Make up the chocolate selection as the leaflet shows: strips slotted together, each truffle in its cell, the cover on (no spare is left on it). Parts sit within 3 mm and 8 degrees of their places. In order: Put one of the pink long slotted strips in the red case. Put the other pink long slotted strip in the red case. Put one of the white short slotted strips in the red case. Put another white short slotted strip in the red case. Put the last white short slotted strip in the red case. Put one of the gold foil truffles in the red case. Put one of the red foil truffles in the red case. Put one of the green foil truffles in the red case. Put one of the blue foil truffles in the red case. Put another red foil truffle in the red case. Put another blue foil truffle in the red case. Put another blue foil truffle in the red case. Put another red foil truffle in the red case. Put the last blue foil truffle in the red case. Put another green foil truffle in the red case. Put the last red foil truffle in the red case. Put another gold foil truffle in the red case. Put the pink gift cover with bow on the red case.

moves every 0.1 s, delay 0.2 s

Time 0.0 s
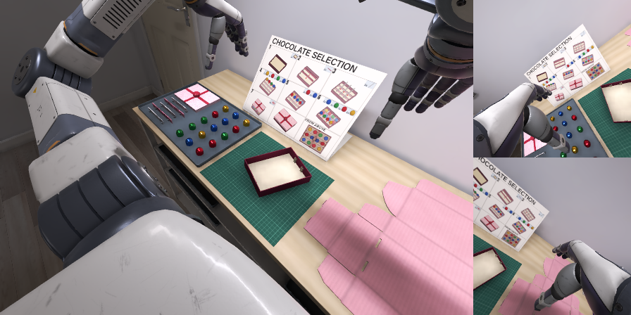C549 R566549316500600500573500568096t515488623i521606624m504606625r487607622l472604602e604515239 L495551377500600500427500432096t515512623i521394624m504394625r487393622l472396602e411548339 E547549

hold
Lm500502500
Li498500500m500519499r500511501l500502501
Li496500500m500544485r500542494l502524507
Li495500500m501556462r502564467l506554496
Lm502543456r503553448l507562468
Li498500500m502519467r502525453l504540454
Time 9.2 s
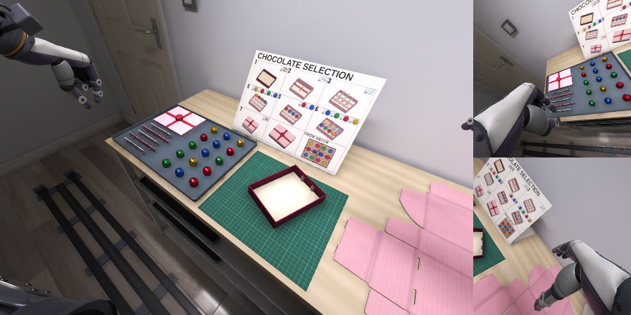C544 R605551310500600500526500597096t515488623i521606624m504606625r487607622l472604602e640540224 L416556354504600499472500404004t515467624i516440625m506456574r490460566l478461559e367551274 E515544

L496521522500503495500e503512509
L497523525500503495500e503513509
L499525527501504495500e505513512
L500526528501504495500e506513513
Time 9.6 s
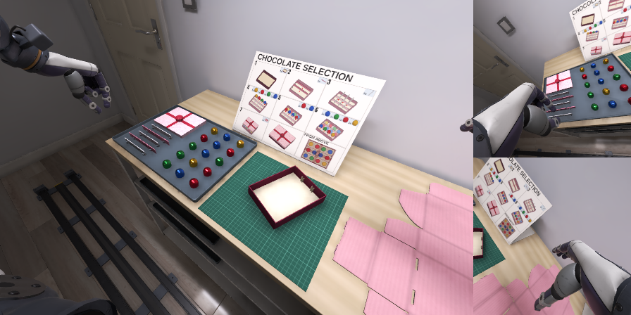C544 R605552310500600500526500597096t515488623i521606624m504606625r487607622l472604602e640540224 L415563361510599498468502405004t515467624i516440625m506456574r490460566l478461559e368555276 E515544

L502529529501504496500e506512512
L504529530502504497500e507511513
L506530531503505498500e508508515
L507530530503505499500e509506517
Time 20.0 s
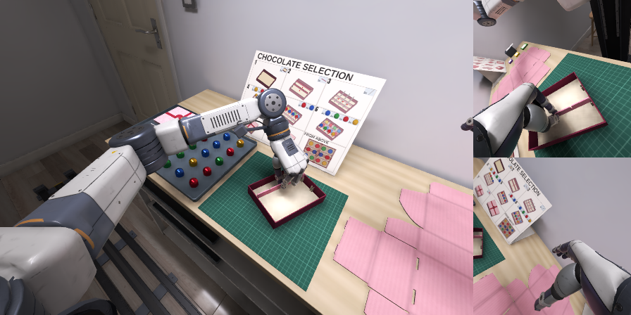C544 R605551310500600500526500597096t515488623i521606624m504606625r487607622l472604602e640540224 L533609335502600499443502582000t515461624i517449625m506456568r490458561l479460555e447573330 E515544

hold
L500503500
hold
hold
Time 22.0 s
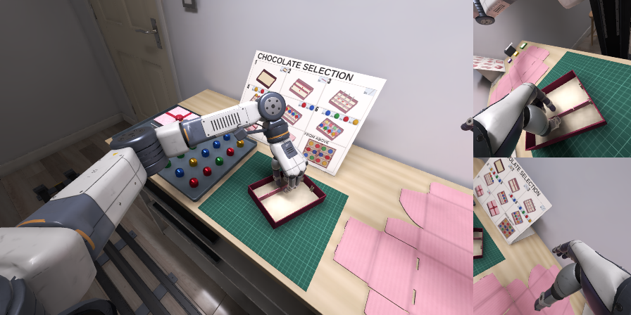C544 R605551310500600500526500597096t515488623i521606624m504606625r487607622l472604602e640540224 L533609335502600499442502582005t515467624i516439625m506456573r490459564l478460558e447574330 E515544

L462484517501483499500r500501501
L458493519500481499500
L457499520500480500500
L457502520500479500500e452498486
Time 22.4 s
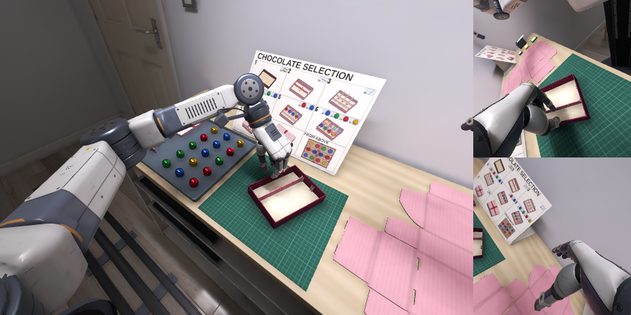C544 R605551310500600500526500597096t515488623i521606624m504606625r487607622l472604602e640540224 L521600341502600500428501569004t515467624i516439625m506456574r490460566l479461559e434569330 E515544

L457502520501480500500e454496484
L456502519500480499500e455497481
L457502519500480499500e459497480
L456503520500480499500
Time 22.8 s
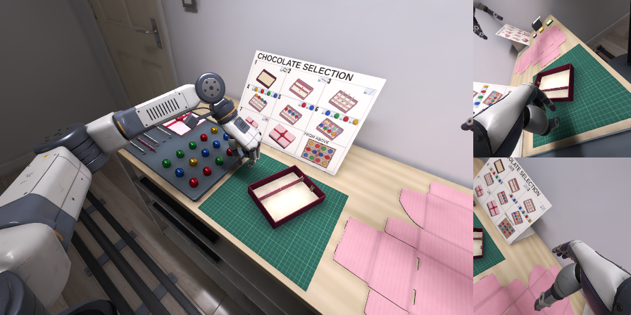C544 R605551310500600500526500597096t515488623i521606624m504606625r487607622l472604602e640540224 L504601349502600502411501546004t515467624i516439625m506456574r490460566l479461560e415569325 E515544

L457502520501480500500
L457502519501480500500
L457502519501480499500
L457502519500480499500
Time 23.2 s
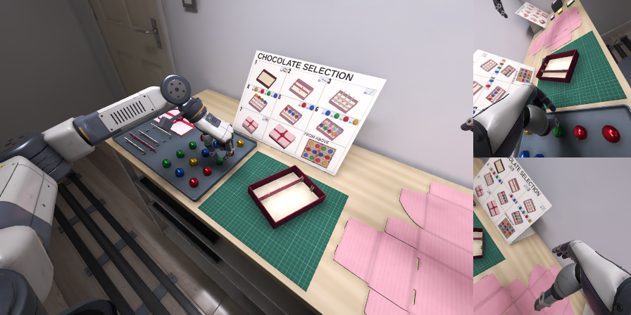C544 R605551310500600500526500597096t515488623i521606624m504606625r487607622l472604602e640540224 L486602356503600503402502519004t515467624i516439625m506456574r490460566l479461560e400568316 E515544

L457502520500480499500
L457502520501480499500
L456503520501479499500
L457502519501479499500e479490477
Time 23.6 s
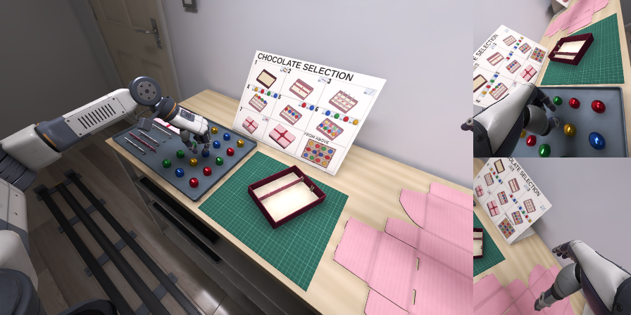C544 R605551310500600500526500597096t515488623i521606624m504606625r487607622l472604602e640540224 L469602364504600504400504491004t515467624i516439625m506456574r490460566l479461560e388566307 E515544

L457502519500480498500e482490479
L457501520500480498500
L457502520500480499500
L457502520501480499500
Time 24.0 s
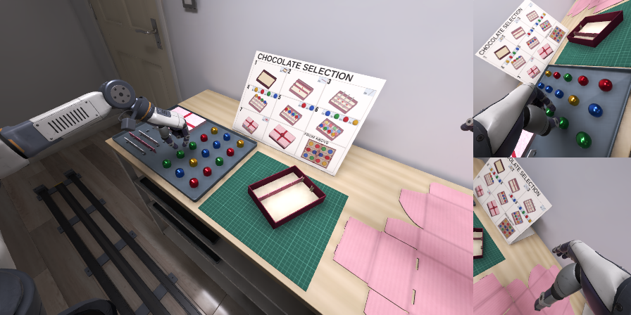C544 R605552310500600500526500597096t515488623i521606624m504606625r487607622l472604602e640540224 L451603372505600506407506464004t515467624i516439625m506456574r490460566l479461560e380563298 E515544

L456503520501480499500
L457502519500480498500
L457502519500480498500
L458502519500480498500
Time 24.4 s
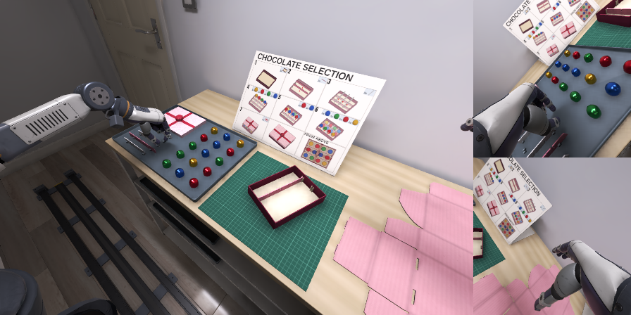C544 R605552310500600500526500597096t515488623i521606624m504606625r487607622l472604602e640540224 L434604380505600507421508439004t515467624i516439625m506456574r490460566l479461560e375561292 E515544

L460502519501481498500
L466502516501484499500
L474502511500488499500
L485501506500493500500
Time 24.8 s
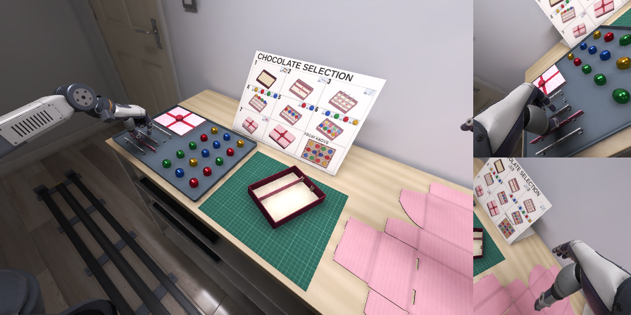C544 R605552310500600500526500597096t515488623i521606624m504606625r487607622l472604602e640540224 L418605388506599509440511421004t515467624i516439625m506456574r490460566l479461560e373560288 E515544

hold
L499500501
L501500500500500500500
hold
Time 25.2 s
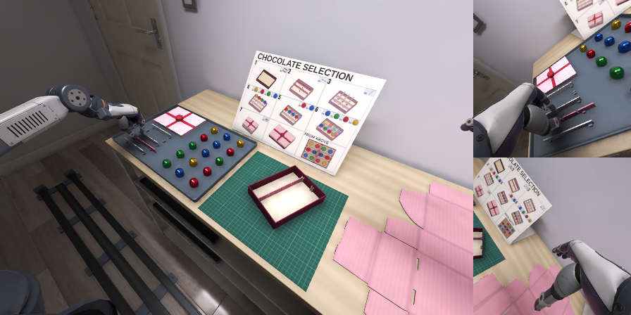C544 R605552310500600500526500597096t515488623i521606624m504606625r487607622l472604602e640540224 L412605390505599510447511416004t515467624i516439625m506456574r490460566l479461560e373560288 E515544

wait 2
L500506500
L500512499500499500500
L500516499
L500515499
L500514500
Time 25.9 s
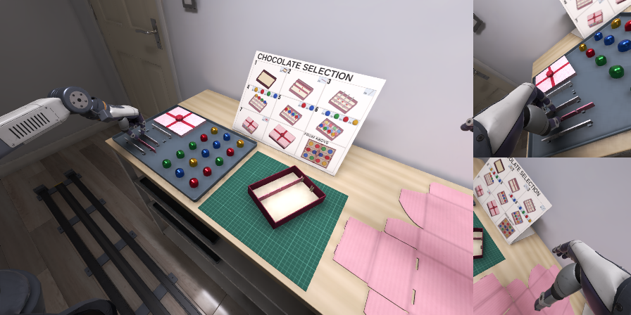C544 R605552310500600500526500597096t515488623i521606624m504606625r487607622l472604602e640540224 L412608390505599509448511415004t515467624i516439625m506456574r490460566l479461560e373560288 E515544

L500512500
L500507500
hold
hold
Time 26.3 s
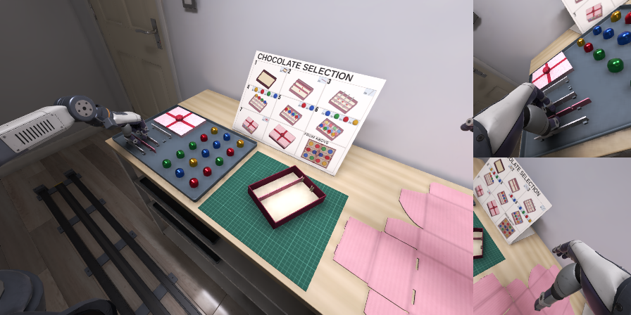C544 R605552310500600500526500597096t515488623i521606624m504606625r487607622l472604602e640540224 L412613390505599509448511415004t515467624i516439625m506456574r490460566l479461560e373561288 E515544

Lt500495500i500503501
hold
Li500504500
Lt500495500i501507500
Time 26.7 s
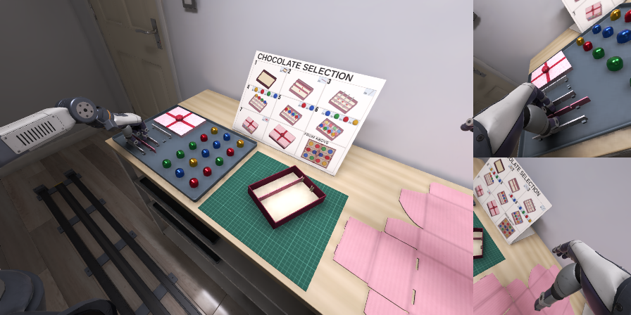C544 R605552310500600500526500597096t515488623i521606624m504606625r487607622l472604602e640540224 L412614390505599509448511415002t515465624i515440626m506456574r490460566l479461560e373561288 E515544

Lt500496500
Lt500496500i501506499
Lt500498499i501505498m500500499
L500502500t501496498i501505498m500500497r500500498l500500498
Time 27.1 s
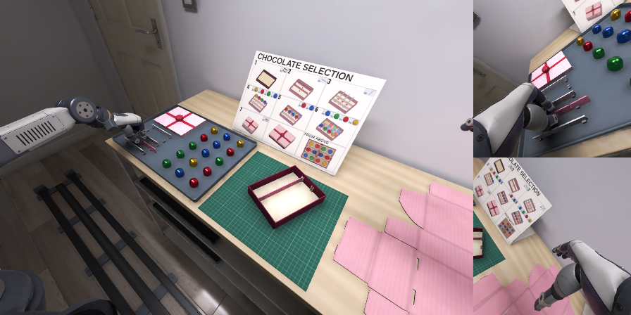C544 R605552310500600500526500597096t515488623i521606624m504606625r487607622l472604602e640540224 L412614390505599509448511415000t515460625i516445626m506456574r490460566l479461560e373561288 E515544

L500503500t501494498i501506498r500500497
Lm500500497l500500497
L500500500t500495499m500500497r500500497
L500493501
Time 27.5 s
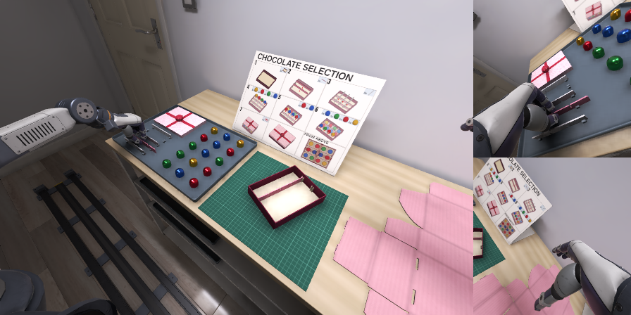C544 R605552310500600500526500597096t515488623i521606624m504606625r487607622l472604602e640540224 L412614390505599510448511415000t515460624i517447626m506456572r490460563l479461557e373561288 E515544

L500485501m500500498r499499498l500499498
L501477500
L504475498500501500500
L515475492500507500500
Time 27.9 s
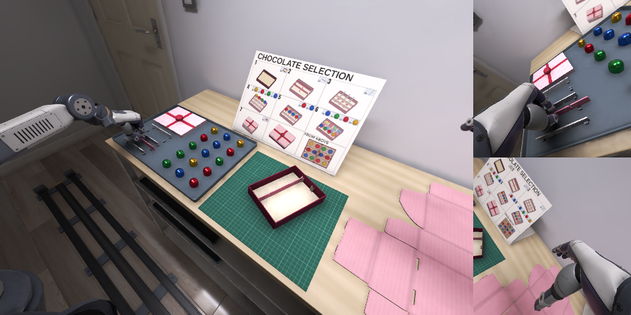C544 R605552310500600500526500597096t515488623i521606624m504606625r487607622l472604602e640540224 L412610390505599509448511415000t515460625i517447626m506456569r490459561l479460556e373561287 E515544

L528478486500513500500
L538484481499517501500e501496503
L542492479499519501500e503498506
L544498478500520501500e504502507
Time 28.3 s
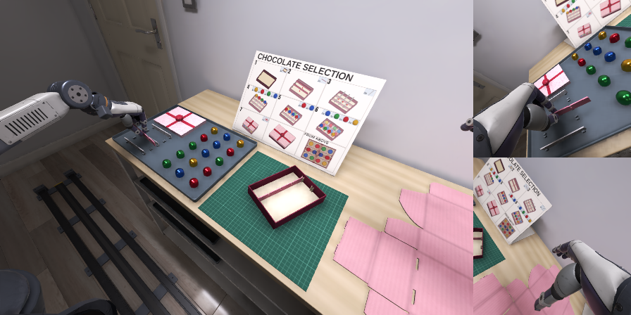C544 R605552310500600500526500597096t515488623i521606624m504606625r487607622l472604602e640540224 L420601386506599509439511422000t515460625i517447626m506456569r490459561l478460555e373559287 E515544

L544501478500521500500e505505508
L545501478499521500500e507505511
L545501478499520500500e509505514
L545501478500520501500e510505515
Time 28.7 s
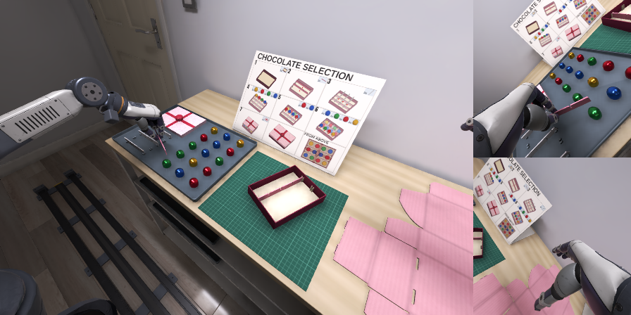C544 R605551310500600500526500597096t515488623i521606624m504606625r487607622l472604602e640540224 L437600377507600507419510442000t515460625i517447626m506456569r490459561l478460555e374560290 E515544

L544501478500520500500
L544501478500520500500
L544502478499520500500
L545501477499521500500t501494498i500505499
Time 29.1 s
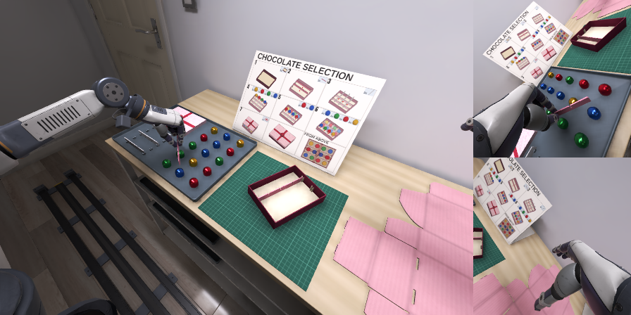C544 R605551310500600500526500597096t515488623i521606624m504606625r487607622l472604602e640540224 L455600368508600505406509466000t515460625i517447626m506456569r490459561l478460555e378562296 E515544

L545500478500521499500
L545501478500520499500
L544501478500520500500
L544501477500520500500e527505524
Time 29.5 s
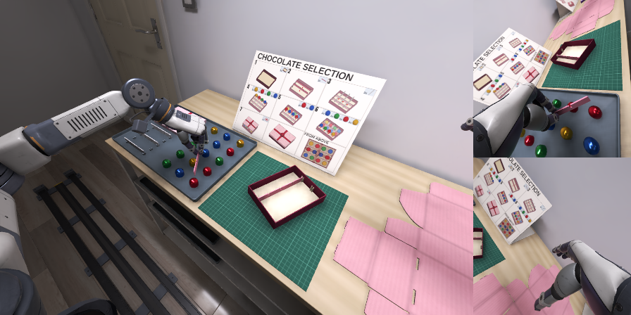C544 R605551310500600500526500597096t515488623i521606624m504606625r487607622l472604602e640540224 L473601359509600502401509494000t515460624i516447626m506456569r490459561l478460555e385566304 E515544

L544501478500520499500
L544501478500520499500
L545501478500520499500
L545501478501520499500
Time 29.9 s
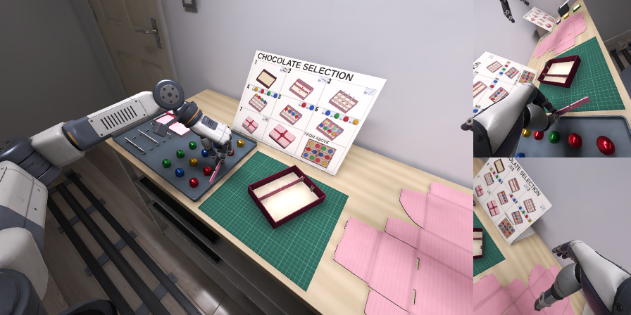C544 R605551310500600500526500597096t515488623i521606624m504606625r487607622l472604602e640540224 L491601350510600500403509522000t515460624i516447626m506456569r490459561l478460555e395568313 E515544

L545501478501520499500
L544501478500520499500e542504519
L544501478500520498500e543502517
L544501478501520498500
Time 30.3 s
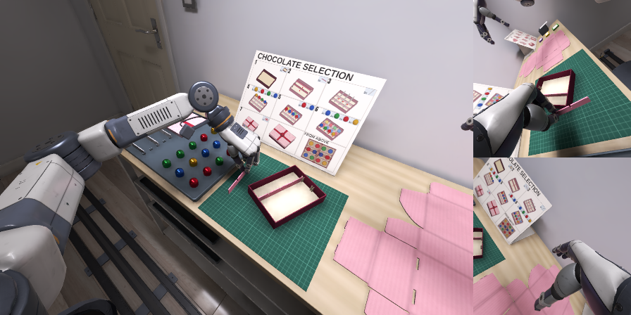C544 R605551310500600500526500597096t515488623i521606624m504606625r487607622l472604602e640540224 L509601341510599498413510548000t515460624i516447626m506456569r490459561l478460555e411572322 E515544

L544501478501520498500
L543501478501519499500
L539501480501518499500
L530501485501514499500
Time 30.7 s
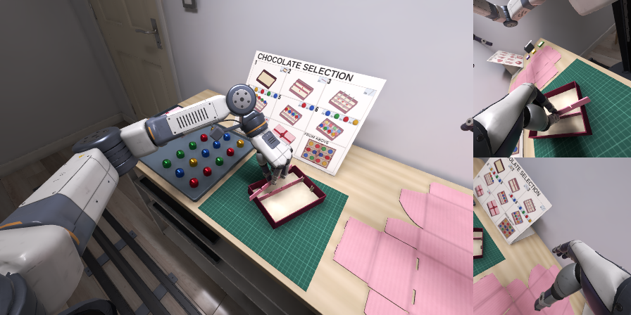C544 R605551310500600500526500597096t515488623i521606624m504606625r487607622l472604602e640540224 L529602331512599495432511573000t515460624i516447626m506456569r490459561l478460555e434574329 E515544

L520500490500509499500
L510500495500504499500
hold
hold
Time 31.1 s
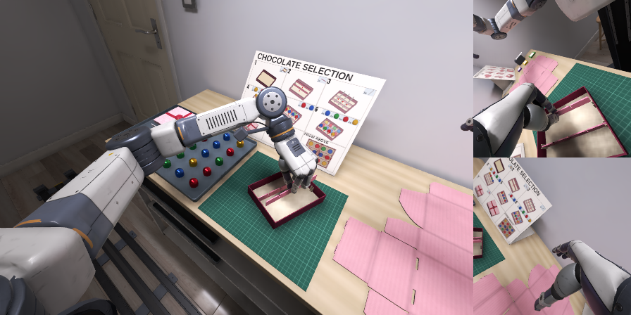C544 R605552310500600500526500597096t515488623i521606624m504606625r487607622l472604602e640540224 L537602327512599494443511582000t515460624i516447626m506456569r490459561l478460555e444574330 E515544

hold
L500500500
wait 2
L500505500
L499510499500499501500
L498511499
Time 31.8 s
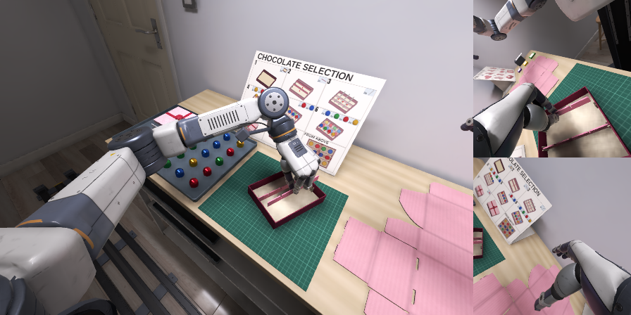C544 R605551310500600500526500597096t515488623i521606624m504606625r487607622l472604602e640540224 L538602327512599494444512582000t515460624i516447626m506456569r490459561l478460555e446574330 E515544

L498507499e497500500
L499505499499500502500
L500505500498500504500
L501506500498500504500
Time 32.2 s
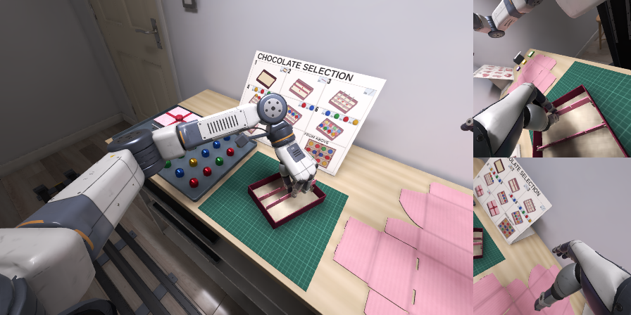C544 R605551310500600500526500597096t515488623i521606624m504606625r487607622l472604602e640540224 L537606326511599494443511581000t515460624i516447626m506456569r490459561l478460555e445575330 E515544

L501507501498500503500
L501510501499500502500
L501512500
L500513499
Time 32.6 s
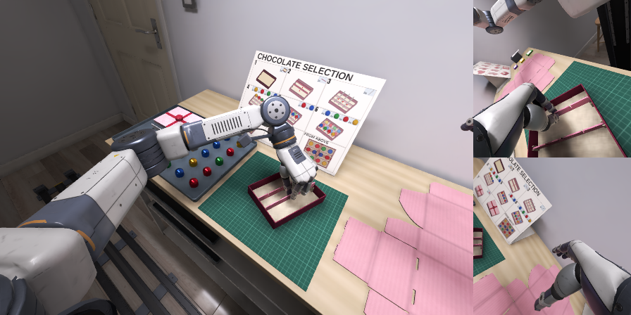C544 R605551310500600500526500597096t515488623i521606624m504606625r487607622l472604602e640540224 L537609326506599492442511581000t515460624i516447626m506456569r490459561l478460555e447575330 E515544

L500511500
L500507500
hold
hold
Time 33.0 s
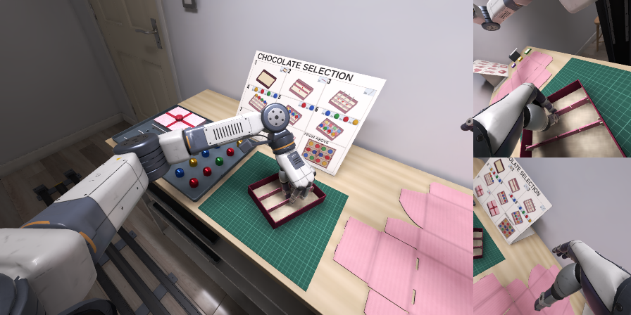C544 R605551310500600500526500597096t515488623i521606624m504606625r487607622l472604602e640540224 L538613326506599492442510581000t515460624i516447626m506456569r490459561l478460555e447577329 E515544

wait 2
Lt501497499i501502499
Lt500501500i500501500
Lt500502500i500498500
Lt500504500i499496500
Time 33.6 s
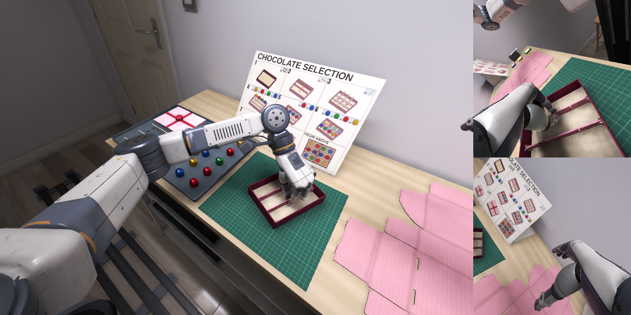C544 R605551310500600500526500597096t515488623i521606624m504606625r487607622l472604602e640540224 L538613326506599492442510581000t515460624i516447626m506456569r490459561l478460555e447578329 E515544

Lt500507500i499491500m500500501r500500501l500500501
Li499492500m500500503r500500502l500501502
Lt500503500i499496500m500500502r500501503l501501503
Lm500500502r500501503l501501503
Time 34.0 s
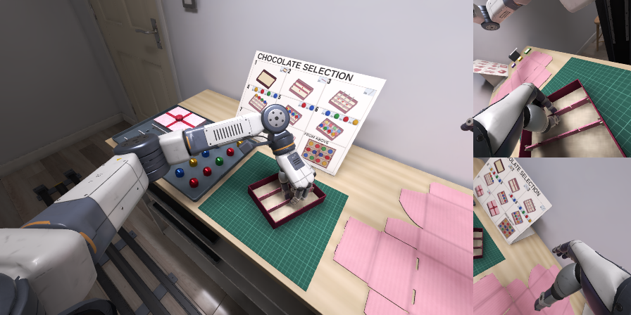C544 R605551310500600500526500597096t515488623i521606624m504606625r487607622l472604602e640540224 L538613326506599492442510581000t515464625i516443626m506456569r490459561l478460555e447578329 E515544

L500494500t500499500i500501500m500500502r500500502
L500483500r500500502l500500502
L494473505500497500500m500500502
L485469512500492501500e482483504
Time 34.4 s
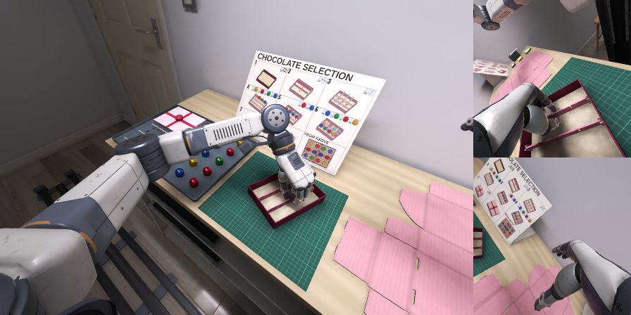C544 R605551310500600500526500597096t515488623i521606624m504606625r487607622l472604602e640540224 L538613326506599492442510581005t515467625i515439626m506456572r490460564l479461558e447578329 E515544

L473474520500487501500e468484502
L465484525500483501500
L460494528501481501500
L460499529501480501500
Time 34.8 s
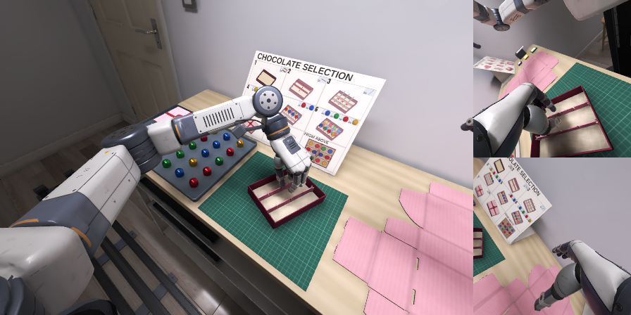C544 R605551310500600500526500597096t515488623i521606624m504606625r487607622l472604602e640540224 L532602330506600492435510575004t515467625i515440626m506456574r490460566l478461560e441572330 E515544

L460501528501480501500
L460502528500480502500
L460502529500480501500e461494487
L460502529501480501500
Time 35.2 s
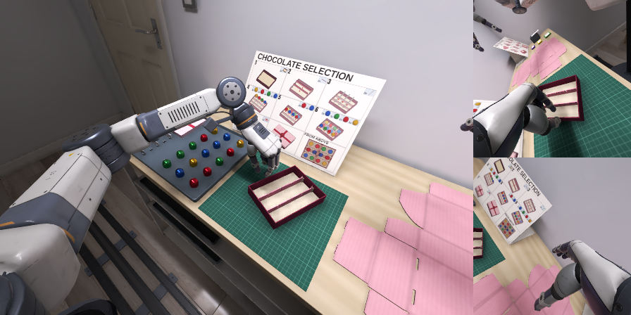C544 R605552310500600500526500597096t515488623i521606624m504606625r487607622l472604602e640540224 L516601342506600495417508555004t515467625i515440626m506456574r490460566l478461560e423571327 E515544

L460502529501480501500
L461502528501480501500
L460503529501479500500
L460503529501480500500
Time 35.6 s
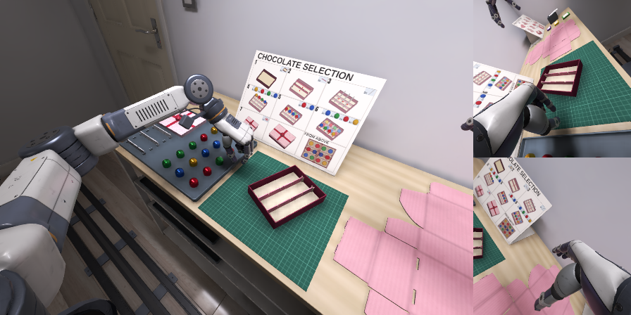C544 R605551310500600500526500597096t515488623i521606624m504606625r487607622l472604602e640540224 L500601353506600497405506529004t515467625i515440626m506456574r490460566l478461560e409569322 E515544

L459502530501480500500
L460502529501480500500e478493485
L460502528501480500500e479491485
L460502528501480500500
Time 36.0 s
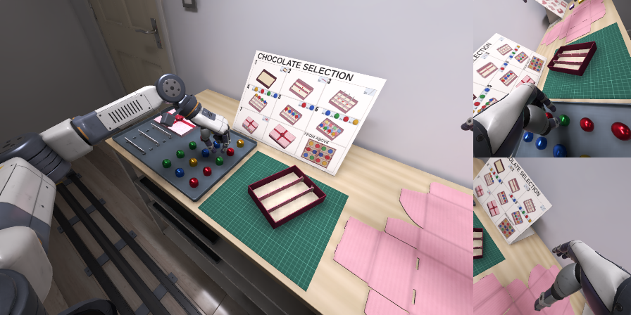C544 R605551310500600500526500597096t515488623i521606624m504606625r487607622l472604602e640540224 L484602365506600500400506501004t515467625i515440626m506456574r490460566l478461560e398568315 E515544

L460502529501480500500
L461503529501480500500
L460503529501479500500
L460502528500480499500
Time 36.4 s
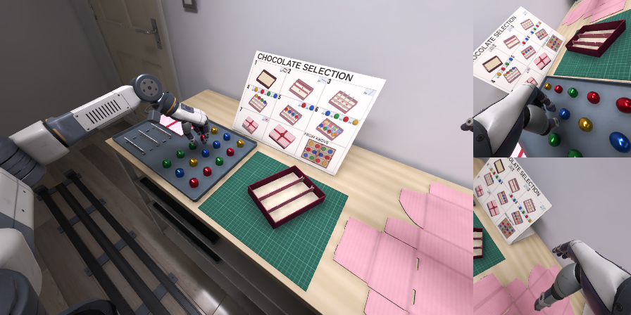C544 R605551310500600500526500597096t515488623i521606624m504606625r487607622l472604602e640540224 L468603377506600503404507474004t515467625i515440626m506456574r490460566l478461560e390566309 E515544

L460502529501480499500
L460502529501480499500
L460502529501480499500
L460502528501480499500
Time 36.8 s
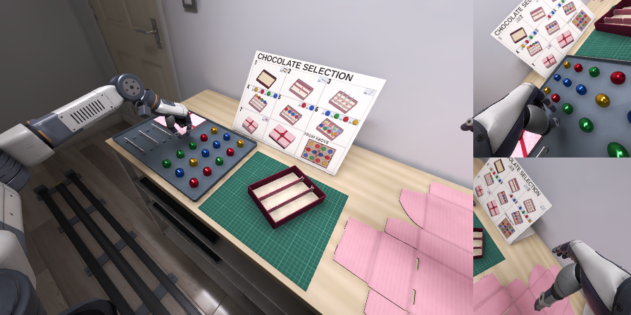C544 R605551310500600500526500597096t515488623i521606624m504606625r487607622l472604602e640540224 L452604388506600505415508448004t515467625i515440626m506456574r490460566l478461560e387565306 E515544

L462503527501480499500e498496499
L463502527501481499500e500496501
L468501523501484499500e501497502
L477501517501488500500
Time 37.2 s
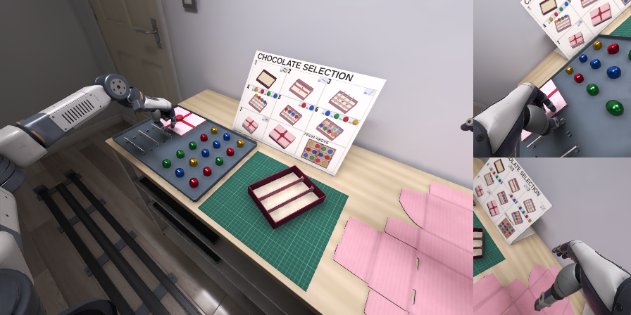C544 R605551310500600500526500597096t515488623i521606624m504606625r487607622l472604602e640540224 L434605401506600507435510424004t515467625i515440626m506456574r490460566l478461560e385564305 E515544

L487501510501493500500
hold
L498500501500499500500
hold
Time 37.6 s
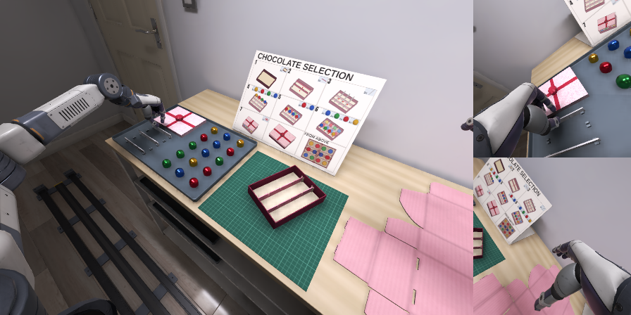C544 R605551310500600500526500597096t515488623i521606624m504606625r487607622l472604602e640540224 L426605407506599509447511416004t515467625i515440626m506456574r490460566l478461560e386564305 E515544

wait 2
L501506499
L501512498500499500500
L500516498
L499515499
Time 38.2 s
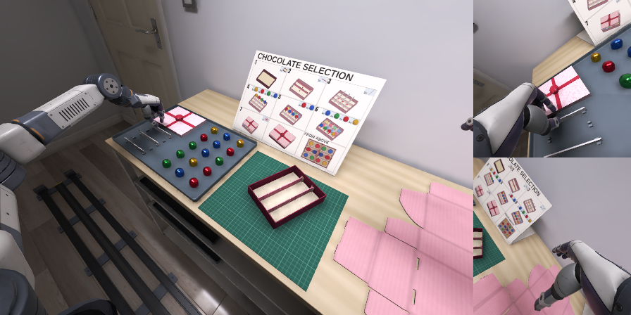C544 R605551310500600500526500597096t515488623i521606624m504606625r487607622l472604602e640540224 L425606407506599509448511416004t515467625i515440626m506456574r490460566l478461560e386564305 E515544

L499514500
L500512500
hold
hold
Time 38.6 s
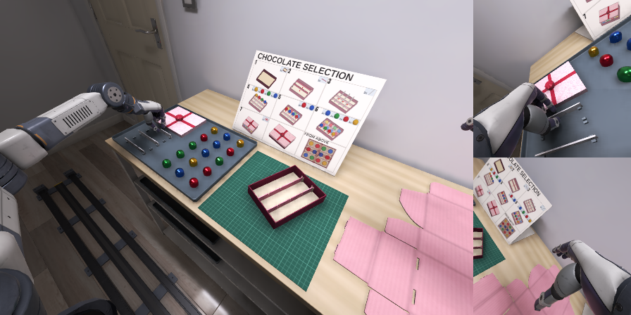C544 R605551310500600500526500597096t515488623i521606624m504606625r487607622l472604602e640540224 L425613407506599509448511415004t515467625i515440626m506456574r490460566l478461560e386566305 E515544

hold
Lt500494500i501507500
hold
Lt500494500i501507500
Lt500494500i501505499
